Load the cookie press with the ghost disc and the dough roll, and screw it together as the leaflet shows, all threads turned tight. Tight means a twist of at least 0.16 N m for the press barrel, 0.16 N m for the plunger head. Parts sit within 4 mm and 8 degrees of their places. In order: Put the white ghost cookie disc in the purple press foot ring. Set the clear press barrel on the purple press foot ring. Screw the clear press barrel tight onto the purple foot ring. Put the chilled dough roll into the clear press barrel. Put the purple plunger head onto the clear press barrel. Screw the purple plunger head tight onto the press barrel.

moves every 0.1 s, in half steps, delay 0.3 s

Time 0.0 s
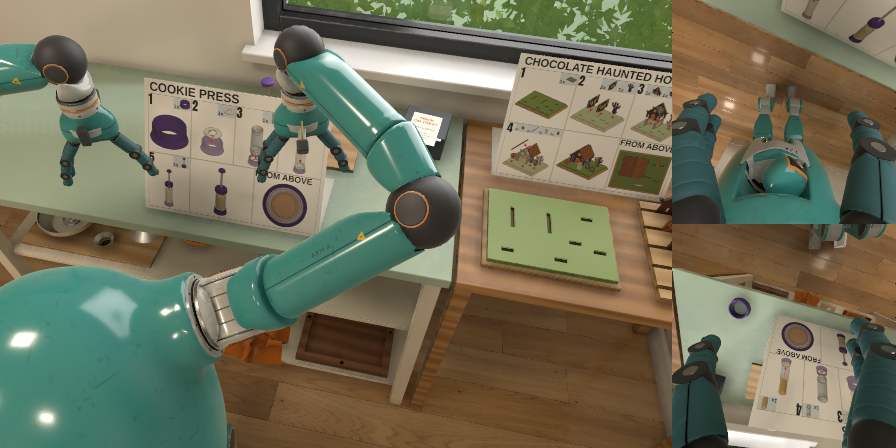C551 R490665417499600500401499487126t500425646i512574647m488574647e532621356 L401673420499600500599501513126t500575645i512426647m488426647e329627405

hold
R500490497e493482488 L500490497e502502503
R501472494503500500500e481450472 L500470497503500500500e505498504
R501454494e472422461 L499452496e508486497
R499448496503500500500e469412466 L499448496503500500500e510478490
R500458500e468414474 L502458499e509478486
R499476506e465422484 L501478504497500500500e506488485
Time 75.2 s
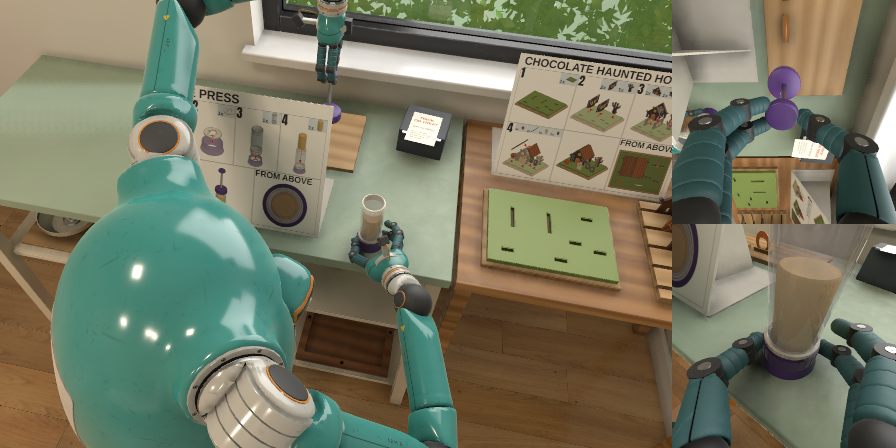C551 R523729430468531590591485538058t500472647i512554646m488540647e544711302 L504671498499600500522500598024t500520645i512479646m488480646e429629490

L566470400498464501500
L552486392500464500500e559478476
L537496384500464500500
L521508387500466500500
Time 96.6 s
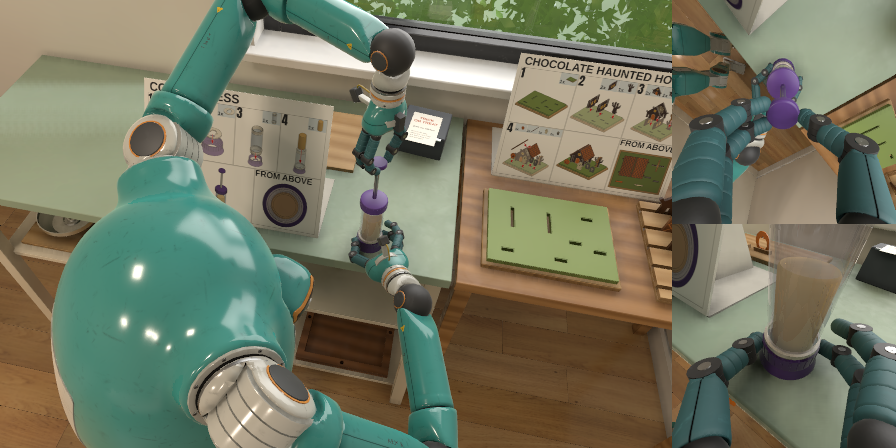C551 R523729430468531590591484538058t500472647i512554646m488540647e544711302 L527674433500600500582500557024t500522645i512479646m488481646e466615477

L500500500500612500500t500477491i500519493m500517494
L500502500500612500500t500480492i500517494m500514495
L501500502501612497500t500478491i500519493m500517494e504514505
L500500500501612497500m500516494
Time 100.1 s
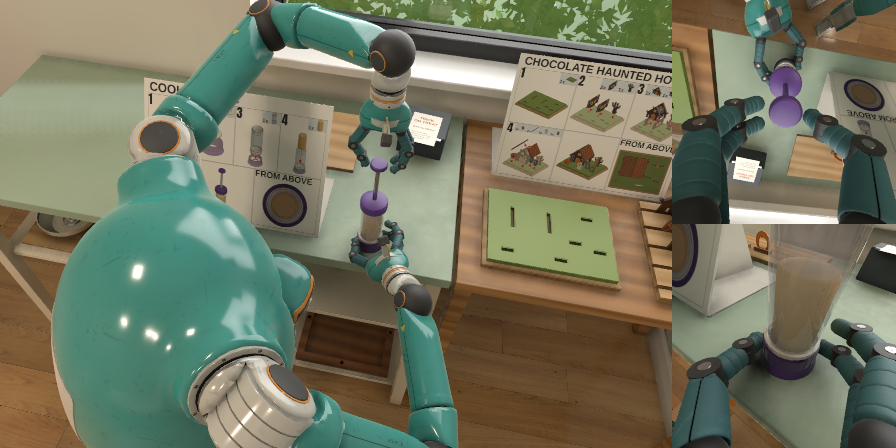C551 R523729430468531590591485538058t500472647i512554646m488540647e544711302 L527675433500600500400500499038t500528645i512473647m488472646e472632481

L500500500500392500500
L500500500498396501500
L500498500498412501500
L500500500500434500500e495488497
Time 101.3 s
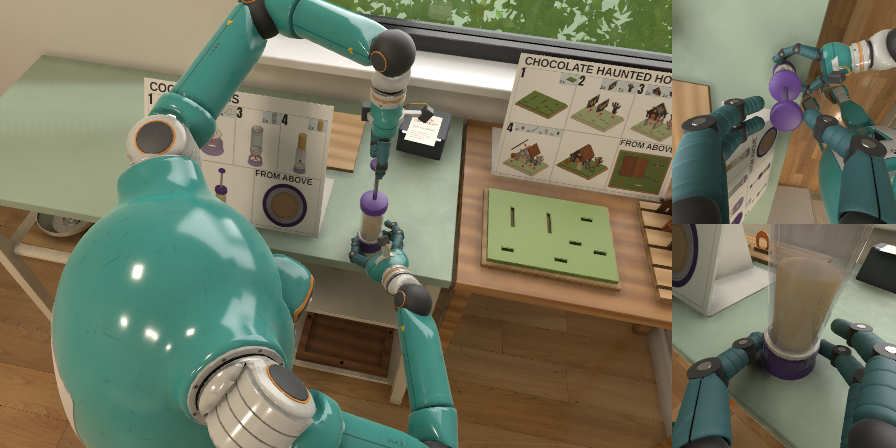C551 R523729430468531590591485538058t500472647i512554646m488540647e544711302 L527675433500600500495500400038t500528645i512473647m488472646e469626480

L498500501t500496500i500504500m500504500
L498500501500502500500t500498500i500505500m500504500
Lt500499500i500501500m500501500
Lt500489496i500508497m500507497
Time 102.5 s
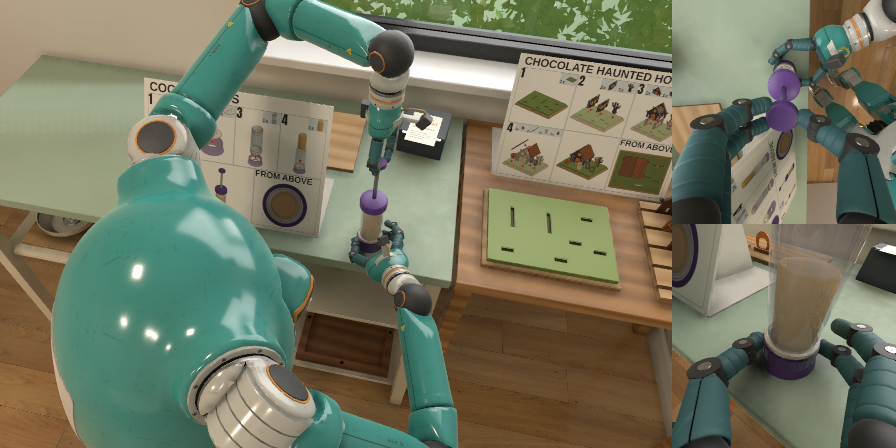C551 R523729430468531590591485538058t500472647i512554646m488540647e544711302 L526675432500600500462500408024t500521644i512481646m488479646e469627480

L500500500500588500500
L500500500502588499500e503508501
L500500500502584499500
L500500500500566500500
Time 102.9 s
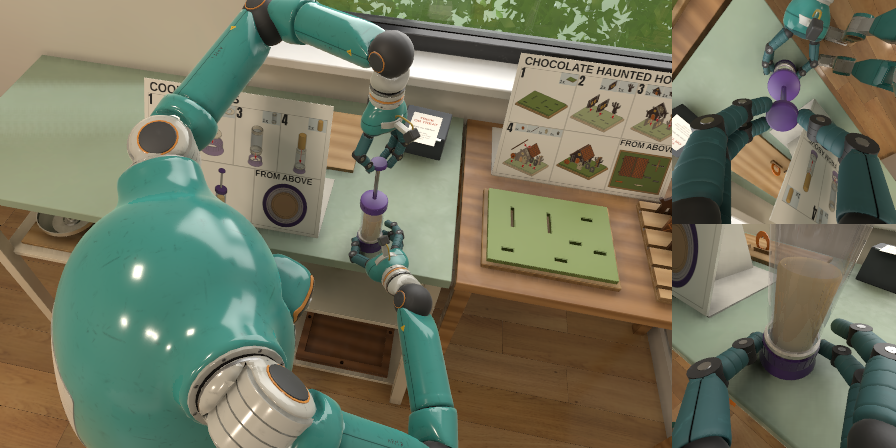C551 R523729430468531590591485538058t500472647i512554646m488540647e544711302 L526675432500600500414500450024t500521644i512481646m488479646e470630481

L500500500500544500500
L500500500500522500500
L500500500
L500500500500504500500
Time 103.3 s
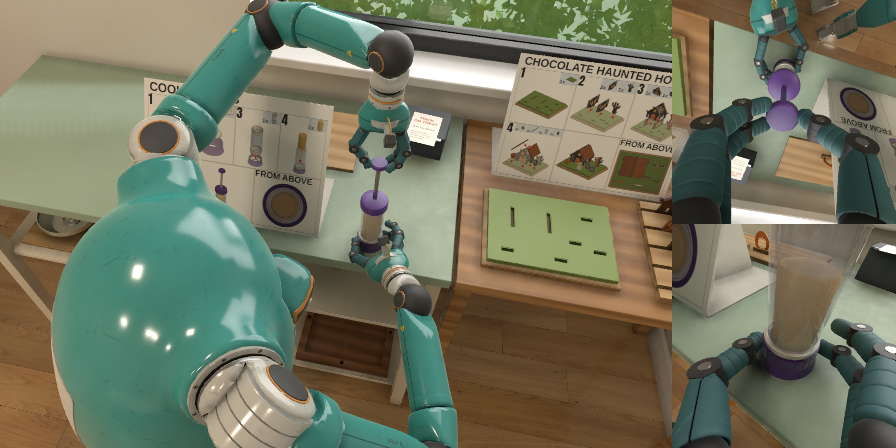C551 R523729430469531590591485537058t500472647i512554646m488539647e544711302 L526675432500600500400500501024t500521644i512480646m488479646e471632481

hold
hold
Rt500512497m500483498 Lt500480492i500516494m500516495
R499500498500496500500t500504499m500494500 Lt500493498i500506499m500506499
Rt500499500i500501500m500501500 Lt500501500i500499500m500499500
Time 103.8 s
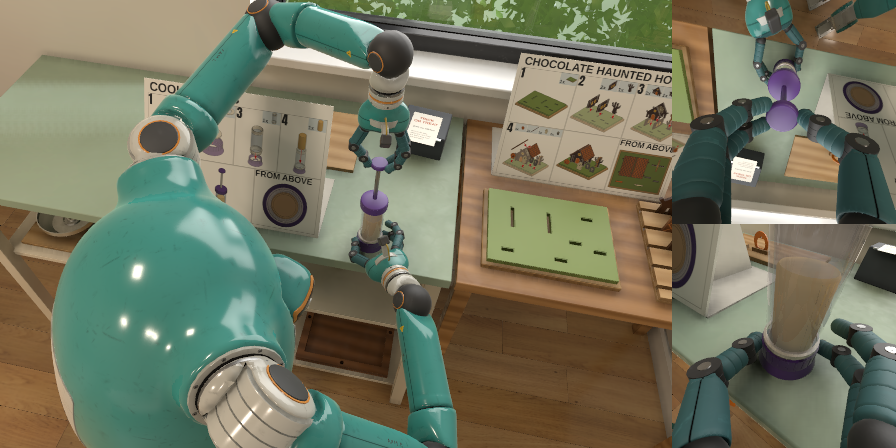C551 R523729430469531590592485537058t500472648i512554646m488539647e544712302 L526675432500600500400501506024t500521644i512480646m488479646e471633481

R498500501500498500500t500498500i500503500m500502500 Lt500502500i500498500m500498500
Rt500497500i500504500m500503500 Lt500503500i500497500m500497500
R501498497t500496499i500505500m500504500 L500496500t500503500i500496500m500496500
R512494479t500483498i500511500m500512500 L500472500t500513500i500487500m500487500
R524490458t500478498i500512500m500512500 L495448497t500516500i500485500m500486500e499470490
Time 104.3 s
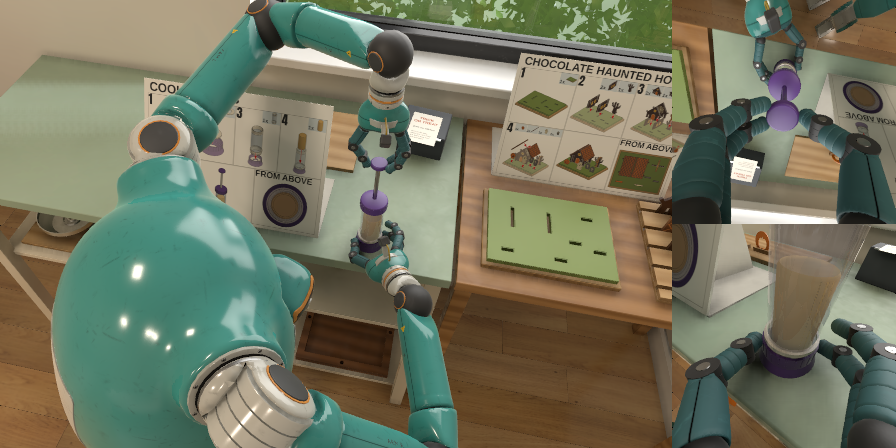C551 R523729430468531590591485538061t500470648i512555647m488541647e544711302 L526675432500600500400500507028t500523645i512479646m488478646e471633481

R528484440t500483499i500507500m500507500 L472448480t500511500e484452491
R528480432t500492499i500499500m500500499 L448462465e473452496
R523476435i500495500 L437480458e478468499
R519478443i500493500 L440492459
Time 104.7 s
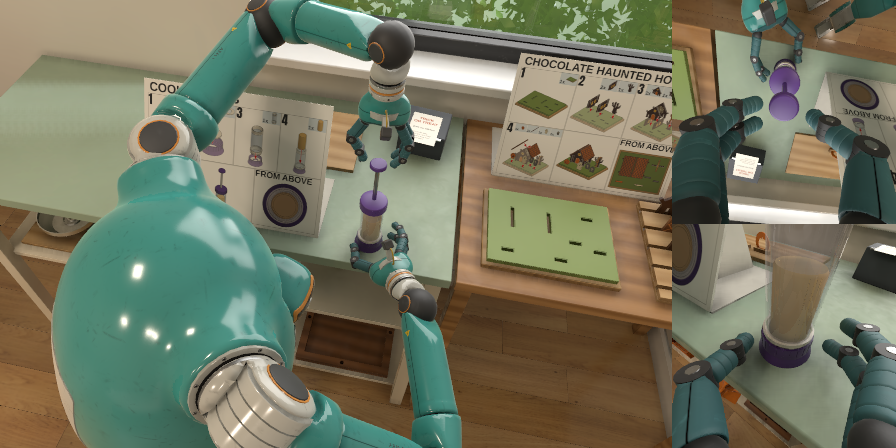C551 R526728426468531590591485538085t500456646i512566647m488550647e545710297 L526669432500600500400500507049t500534645i512469647m488468646e471630480

R516478454i500494500 L451498466
R511484465i500493500 L461500473
R506490481i500493500 L478500484
R503496495i500493500
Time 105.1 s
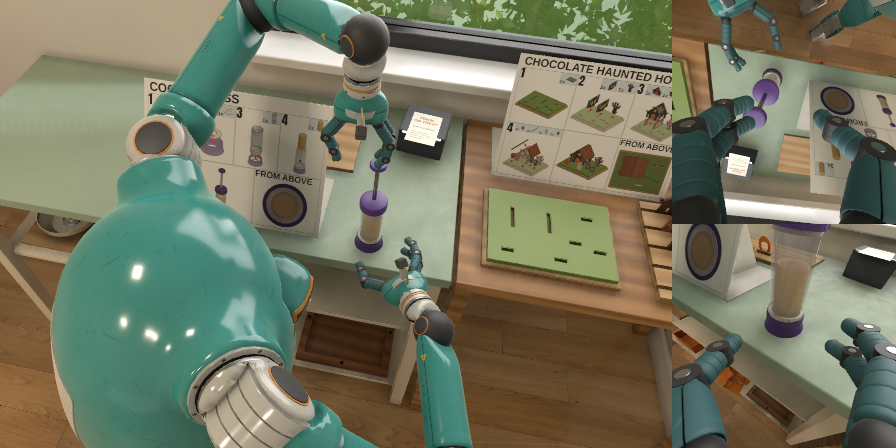C551 R531723412468531590591485538092t500448646i512563647m488550646e546705284 L514664424501600500400501507059t500539645i512462646m488462646e467623480

R500500500i500493500
L501500502501500502500
hold
Ri500499500
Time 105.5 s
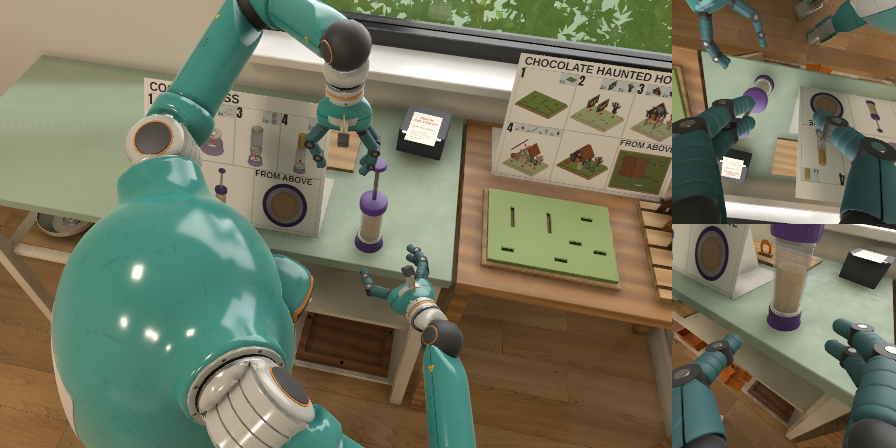C551 R533721407468531590591485538088t500448646i512555647m488550646e545703279 L509664420501600500400501507059t500539645i512462646m488462646e466622480

hold
hold
Rt500501500
hold
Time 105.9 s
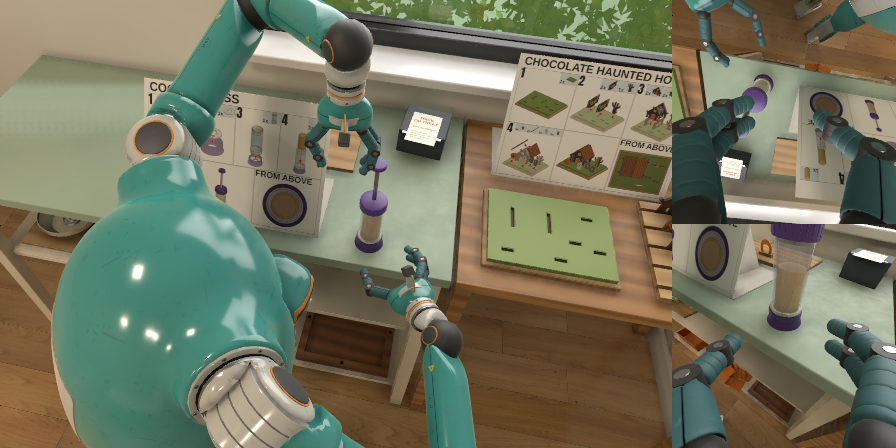C551 R533721407468531590591485538086t500448646i512551647m488550646e545703279 L509664420500600500400500507059t500539645i512462646m488462646e466622480

hold
hold
hold
hold
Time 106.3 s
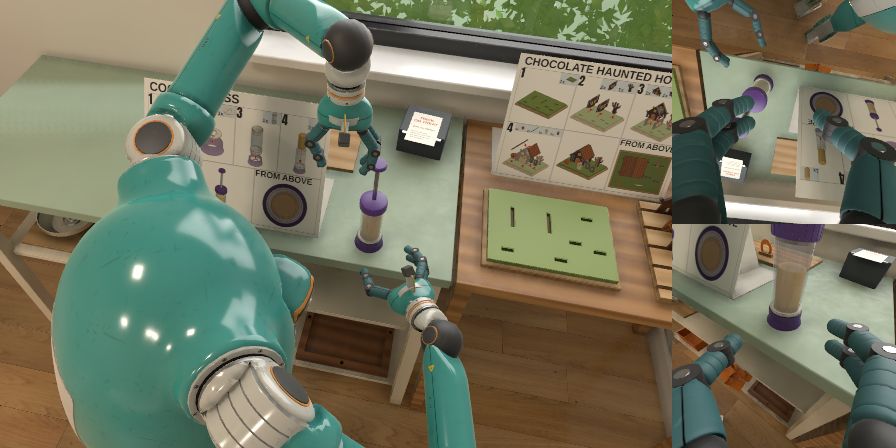C551 R533721407468531590591485538085t500448646i512551647m488550646e545703279 L509664420500600500400500507059t500539645i512462646m488462646e466622480

hold
hold
hold
hold
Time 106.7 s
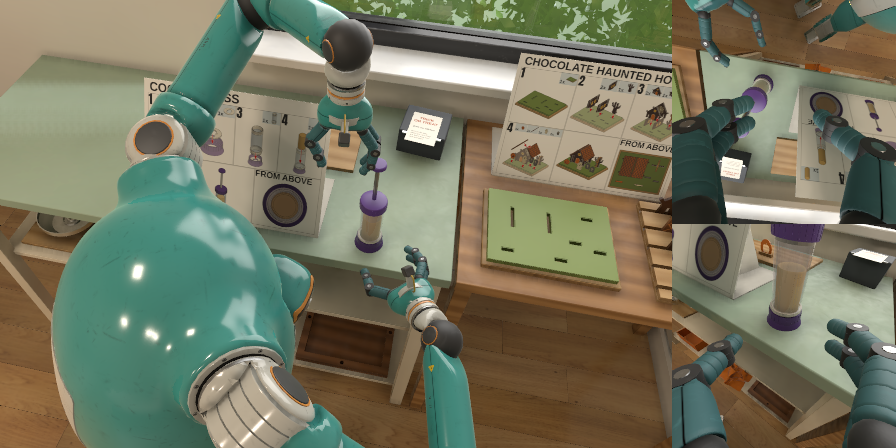C551 R533721407468531590591485538085t500448646i512551647m488550646e545703279 L509664420500600500400500507059t500539645i512462646m488462646e466622480

done
